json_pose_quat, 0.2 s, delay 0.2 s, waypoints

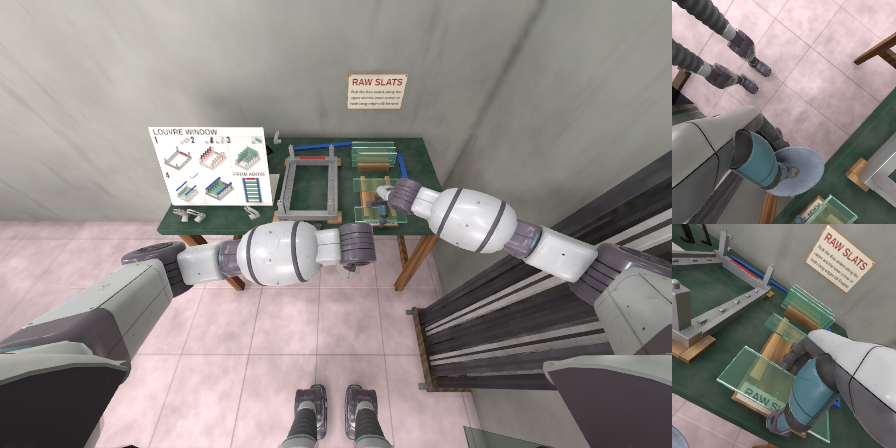R 666 -174 34, 0 1 -100, 100 0 0, 73, tips 21 10 154, 34 103 155, 9 103 155. L 481 -59 79, 78 -25 -57, 55 -18 82, 0, tips 22 -49 152, 33 -67 154, 10 -67 154. Base. Head 0 54. Camera 118 0 726, 58 0 -81, 0 -100 0
{"right": {"position": [0.666, -0.174, 0.034], "rotation": [0.001, -0.708, -0.706, -0.003], "gripper": 0.073, "thumb": [0.021, 0.010, 0.154], "index": [0.034, 0.103, 0.155], "middle": [0.009, 0.103, 0.155]}, "left": {"position": [0.481, -0.059, 0.079], "rotation": [0.373, 0.718, 0.521, 0.272], "gripper": 0.000, "thumb": [0.022, -0.049, 0.152], "index": [0.033, -0.067, 0.154], "middle": [0.010, -0.067, 0.154]}, "base": [0.000, 0.000, 0.000], "head": [0.002, 0.951]}

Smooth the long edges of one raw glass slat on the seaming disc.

{"right": {"position": [0.665, -0.174, 0.035], "rotation": [0.001, -0.706, -0.709, -0.002], "gripper": 0.089, "thumb": [0.022, 0.002, 0.154], "index": [0.034, 0.111, 0.155], "middle": [0.009, 0.112, 0.155]}, "left": {"thumb": [0.024, -0.066, 0.146], "index": [0.030, -0.055, 0.149], "middle": [0.008, -0.057, 0.149]}}
